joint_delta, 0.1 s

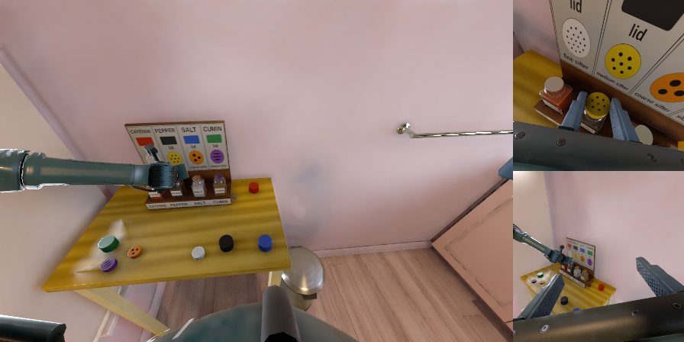R joints 29 39 48 142 -73 91 -7, 300 -256 1368, 67 74 -7, 72 -63 28, 110. L joints 103 55 -127 109 -151 69 109, 562 358 1049, 70 40 -59, 50 -87 0, 36. Torso joints 504. Base. Camera 115 8 1444, 78 8 -62, 10 -100 0

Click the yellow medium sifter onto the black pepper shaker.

L485492501493491503514490 B500500500
